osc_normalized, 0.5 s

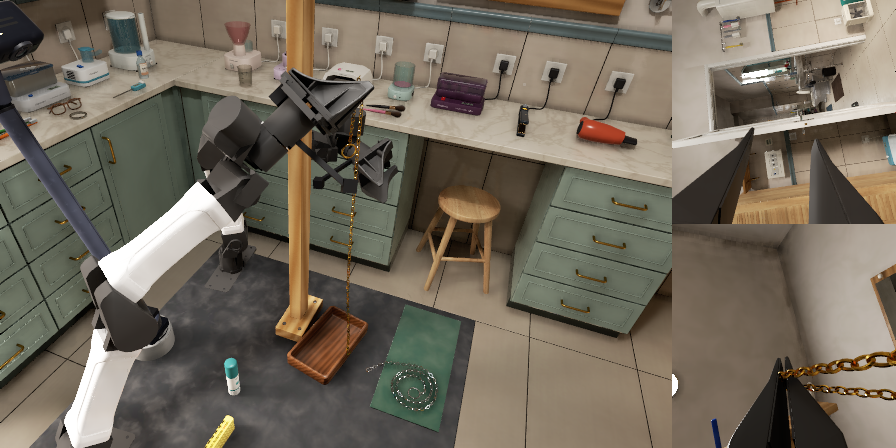R 430 86 634, 60 49 64, 1 79 -62, 4. L 450 283 342, 76 -65 -2, 23 29 -93, 51. Camera 539 -558 868, -17 79 -60, 97 25 5

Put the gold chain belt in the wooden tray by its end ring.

[0.001, -0.013, 0.006, 0.000, -0.009, -0.020, 1.00, 0.042, -0.260, 0.412, 0.169, -0.500, -0.217, -0.36]
